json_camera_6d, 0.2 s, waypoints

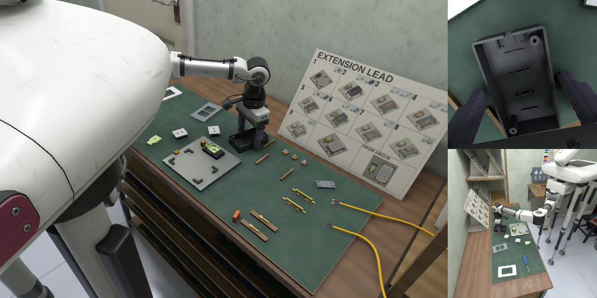R 82 -43 969, -4 75 65, -51 -58 63, 82. Base. Camera 636, 2 -76 -65
{"arm": {"position": [0.082, -0.043, 0.969], "rotation": [-0.858, 0.308, -0.411, -0.512, -0.579, 0.635], "gripper": 0.082}, "base": [0.000, 0.000, 0.000]}

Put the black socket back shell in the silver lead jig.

{"arm": {"position": [0.082, -0.041, 0.971], "rotation": [-0.858, 0.309, -0.410, -0.512, -0.579, 0.634], "gripper": 0.082}, "base": [0.000, 0.000, 0.000]}
